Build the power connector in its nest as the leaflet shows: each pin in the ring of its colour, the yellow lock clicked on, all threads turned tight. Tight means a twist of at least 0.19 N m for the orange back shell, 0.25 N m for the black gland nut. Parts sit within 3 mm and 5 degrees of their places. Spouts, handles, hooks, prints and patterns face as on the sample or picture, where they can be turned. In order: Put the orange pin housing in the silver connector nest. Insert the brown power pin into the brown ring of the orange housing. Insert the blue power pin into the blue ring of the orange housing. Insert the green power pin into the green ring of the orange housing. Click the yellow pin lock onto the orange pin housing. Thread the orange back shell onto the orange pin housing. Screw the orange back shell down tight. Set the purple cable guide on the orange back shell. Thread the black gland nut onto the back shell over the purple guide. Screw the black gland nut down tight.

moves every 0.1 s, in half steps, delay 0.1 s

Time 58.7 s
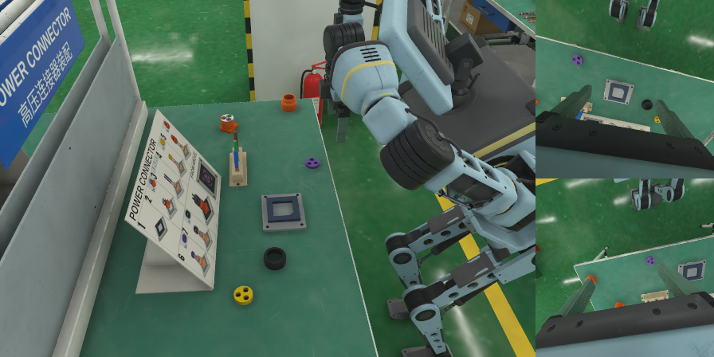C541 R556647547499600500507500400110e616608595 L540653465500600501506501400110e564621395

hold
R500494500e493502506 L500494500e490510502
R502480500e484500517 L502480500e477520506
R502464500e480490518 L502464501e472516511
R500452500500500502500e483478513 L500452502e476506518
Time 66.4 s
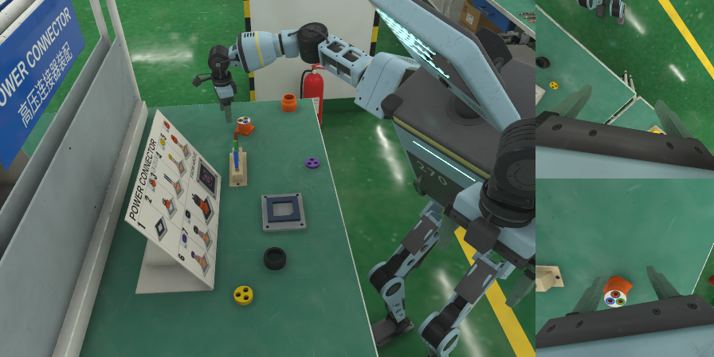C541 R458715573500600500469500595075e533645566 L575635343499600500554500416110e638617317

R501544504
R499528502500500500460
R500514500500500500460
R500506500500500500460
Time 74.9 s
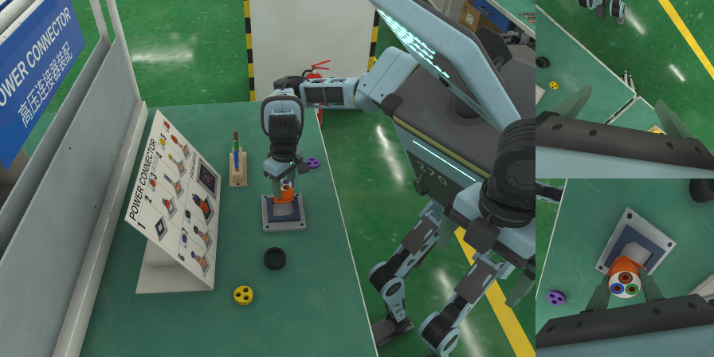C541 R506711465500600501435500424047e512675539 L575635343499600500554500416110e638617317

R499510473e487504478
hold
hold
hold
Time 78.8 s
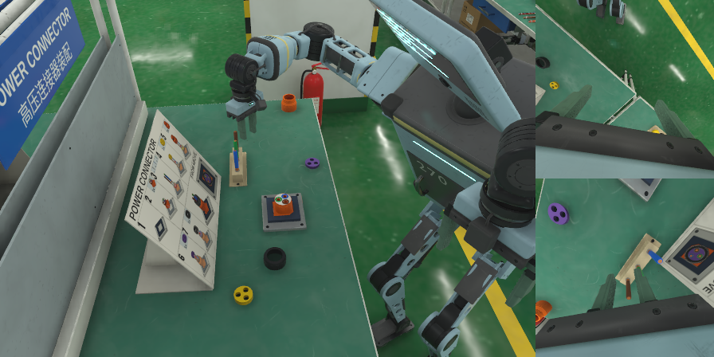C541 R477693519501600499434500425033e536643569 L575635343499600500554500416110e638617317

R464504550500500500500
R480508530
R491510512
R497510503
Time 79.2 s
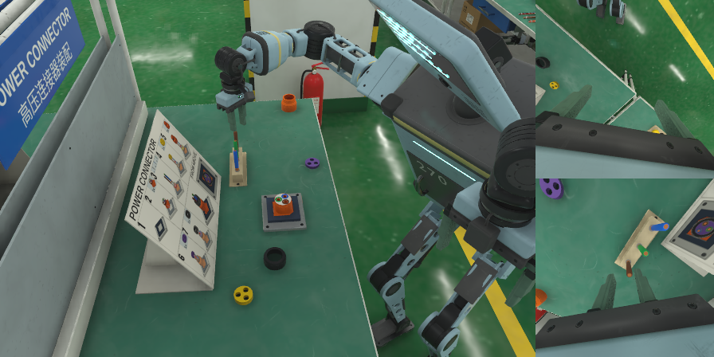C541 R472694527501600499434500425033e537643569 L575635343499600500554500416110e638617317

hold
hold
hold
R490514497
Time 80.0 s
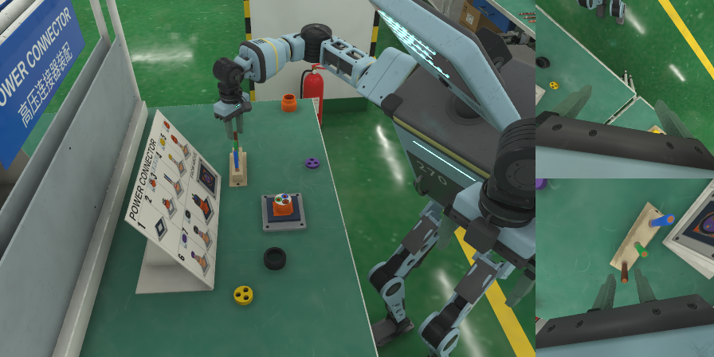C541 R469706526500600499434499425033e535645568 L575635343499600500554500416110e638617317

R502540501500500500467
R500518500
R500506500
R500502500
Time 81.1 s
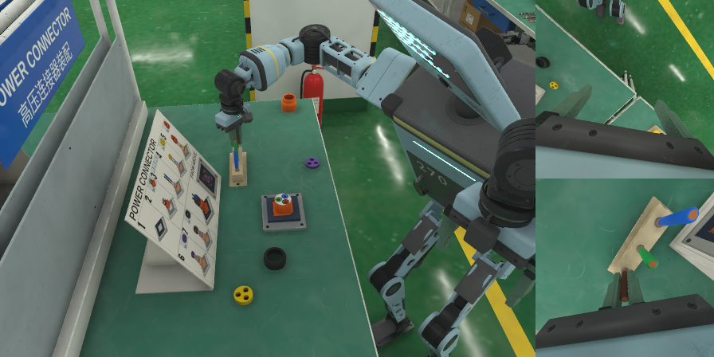C541 R469709526500600499434499425011e535646568 L575635343499600500554500416110e638617317

R502432499e503500503
R522424487
R545428473
R567444460
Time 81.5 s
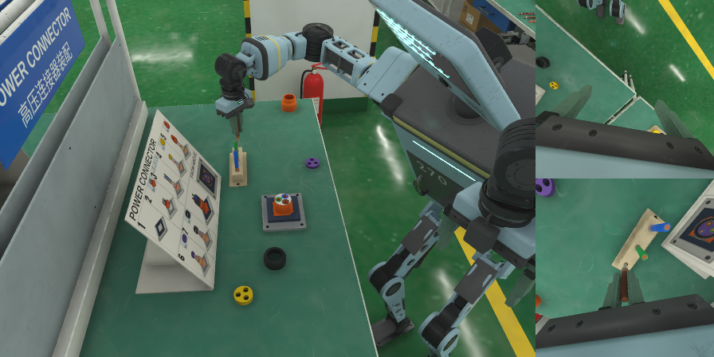C541 R474694524500600499434499425011e537644569 L574635344499600500554500416110e638617317

R583462445
R588480434
R586488426
R577496419
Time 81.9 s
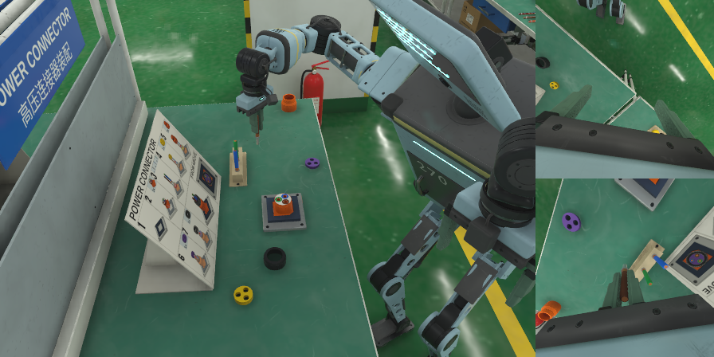C541 R492688510499600499434499425011e541640570 L575635343499600500554500416110e638617317

R567500410501500498500
R553506400
R540508395500500500500e406588432
R529508390
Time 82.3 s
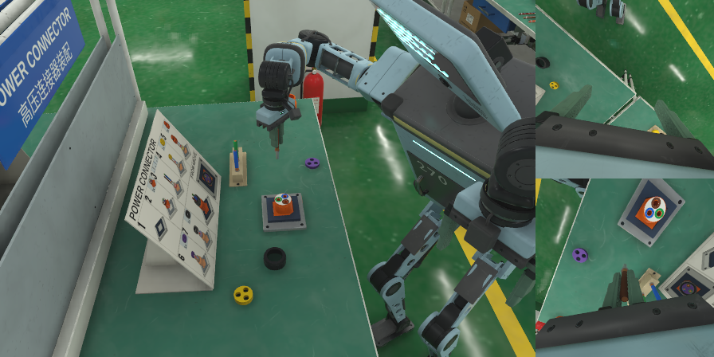C541 R504689489500600499434500425011e526653561 L575635343499600500554500416110e638617317

R517508389e409566393
R510512393500500500500e424534395
R506512400e440506407
R501510426e460494431
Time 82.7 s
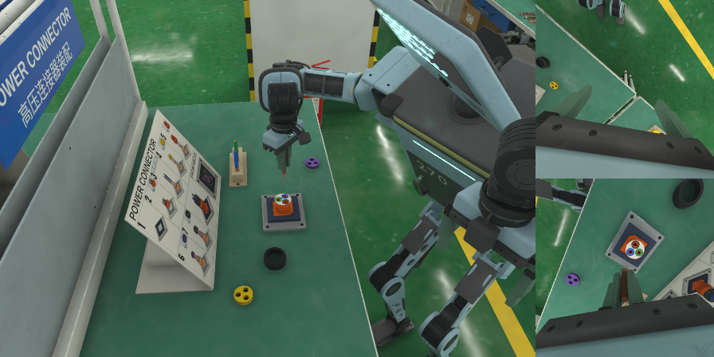C541 R507691466500600499434500425011e509662539 L575635343499600500554500416110e638617317

R500504454e479488463
R499502479e491490485
hold
hold
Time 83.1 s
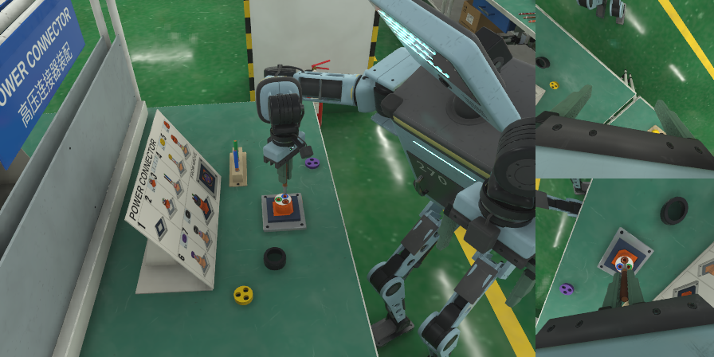C541 R507692460500600499434499425011e506661534 L575635344499600500554500416110e638617317

hold
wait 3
R502514501e502496507
R502528499e504494509
R501532498e504498509
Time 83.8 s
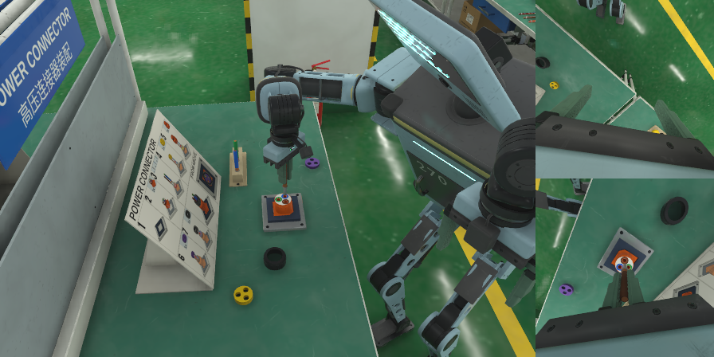C541 R507694460500600499434499425011e507660535 L575635343499600500554500416110e638617317

R501526498
R500524500
R500522500
R499526502
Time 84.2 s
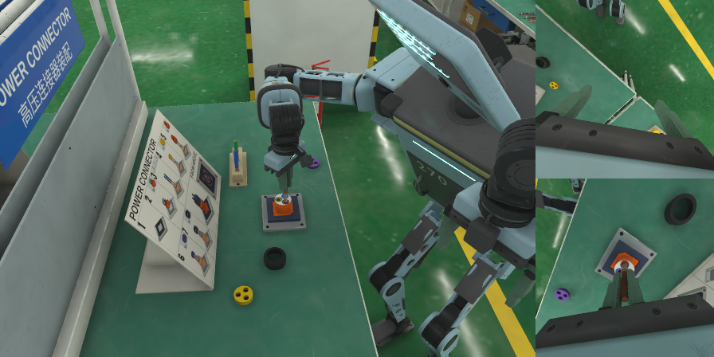C541 R507700460500600499434499425011e507661536 L575635343499600500554500416110e638617317

R500534500
R500540500
R500540500501500498500
R500534500
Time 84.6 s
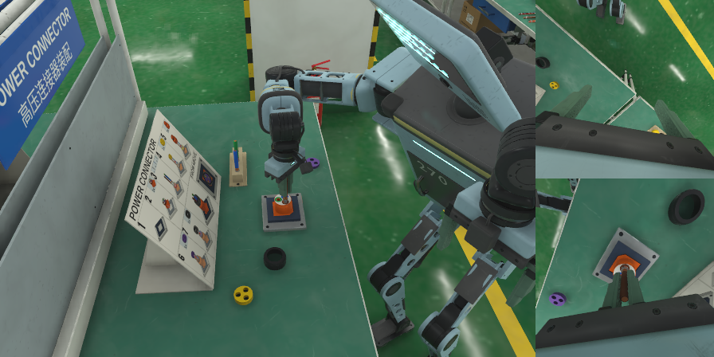C541 R507706460500600499434499425011e508664537 L575635343499600500554500416110e638617317

R500530500
hold
hold
hold
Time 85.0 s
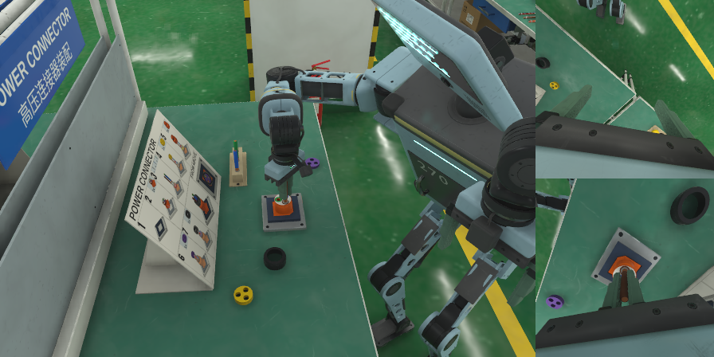C541 R507707460500600498434499425011e508664537 L575635344499600500554501416110e638617317

hold
R500520500
R500512500
R500504500
R500500500500500500511
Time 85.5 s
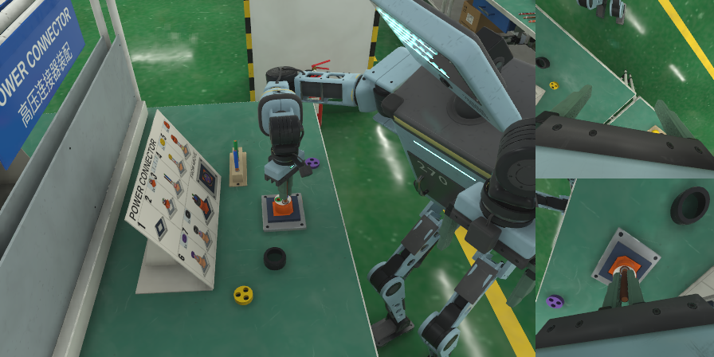C541 R507707460501600499434499425011e508664537 L575635343499600500554500416110e638617317

hold
hold
hold
R500496500
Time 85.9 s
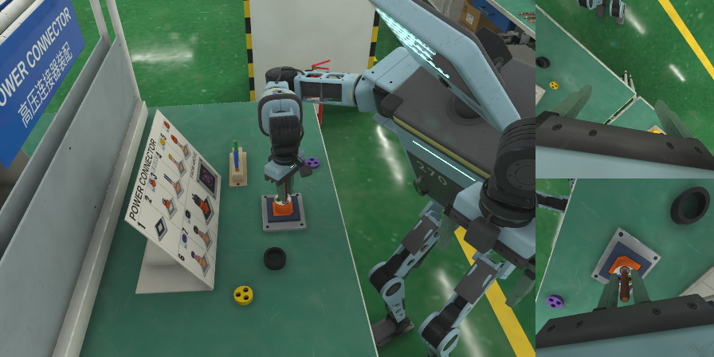C541 R507707460500600498434499425022e508664537 L575635343499600500554500416110e638617317

R500480500
R500458500502500501500
R500434500
R497420503500502500511
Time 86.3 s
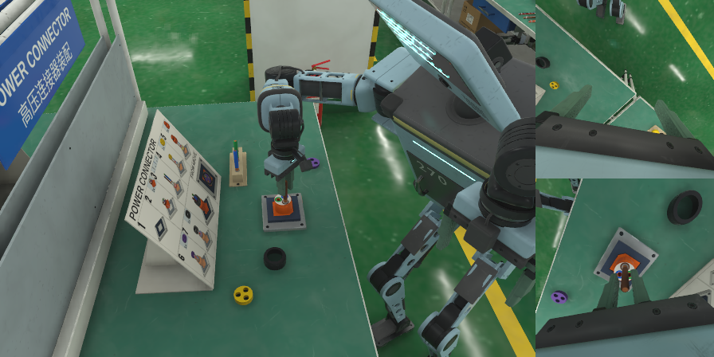C541 R507698460500600499434500425022e507661535 L575635343499600500554500416110e638617317

R485434519500514500500
R469464537500530500500
R449486559500550500500
R437498574500564500500
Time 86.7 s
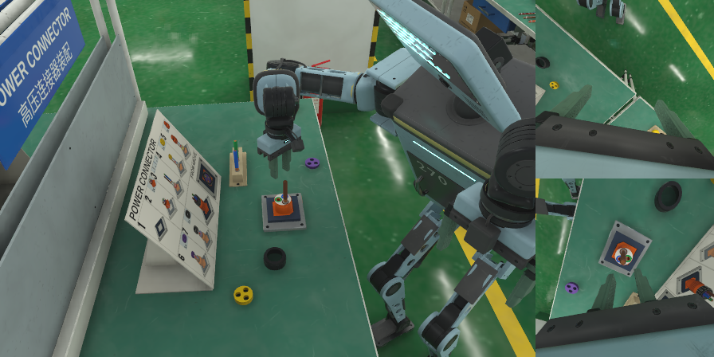C541 R501689467500600499419499441033e509657541 L575635343499600500554500416110e638617317

R431506581500570500500
R431508581500570500500
R431512581500570500500
R433514581500568500500
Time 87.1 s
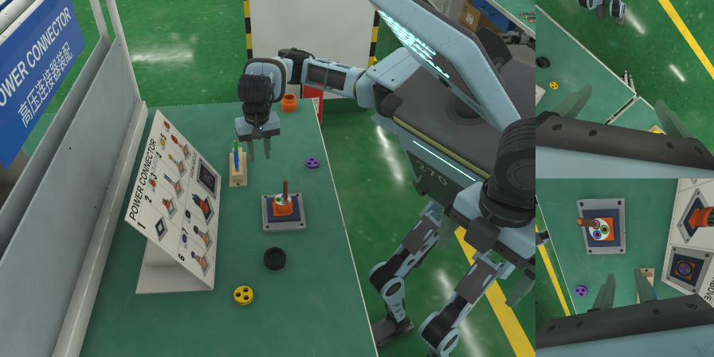C541 R486690485500600499401500489033e518655553 L575635343499600500554500416110e638617317

R436514576500554500500
R440514569500540500500
R456512550502522501500
R473508530
